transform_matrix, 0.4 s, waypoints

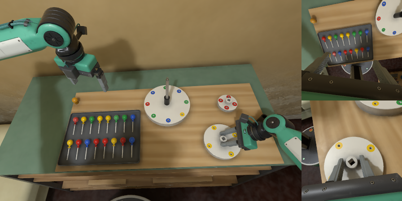R 580 -321 47, -10 62 -77, 99 16 1, 40. L 519 186 326, 0 0 -100, 0 -100 0, 110. Base. Camera 246 -153 763, 51 22 -83, 31 -95 -7
right matrix: -0.130 0.987 -0.099 0.580 0.764 0.163 0.625 -0.321 0.633 0.006 -0.774 0.047; gripper: 0.040
left matrix: 1.000 0.000 -0.002 0.519 0.000 -1.000 0.001 0.186 -0.002 -0.001 -1.000 0.326; gripper: 0.110
base: 0.000 0.000 0.000

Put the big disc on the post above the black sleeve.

right matrix: -0.128 0.987 -0.100 0.580 0.765 0.163 0.623 -0.321 0.631 0.003 -0.776 0.055; gripper: 0.000
left matrix: 1.000 0.000 -0.001 0.519 0.000 -1.000 0.000 0.186 -0.001 0.000 -1.000 0.326
